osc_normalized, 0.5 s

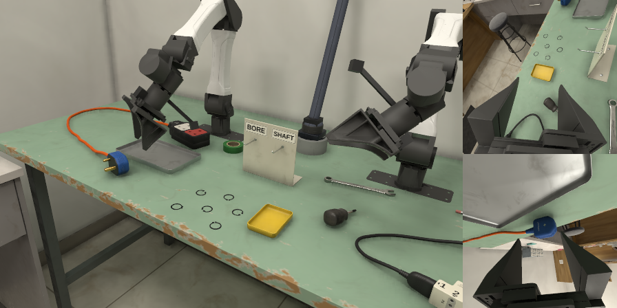R 394 -311 77, 57 -33 -75, 46 89 -4, 75. L 331 175 188, 51 -60 -62, -85 -24 -46, 75. Camera 1014 400 458, -75 -52 -41, -57 82 2

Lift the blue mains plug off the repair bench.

[0.019, -0.012, -0.018, -0.199, -0.077, 0.099, -1.00, 0.000, 0.000, 0.000, 0.000, 0.000, 0.000, -1.00]
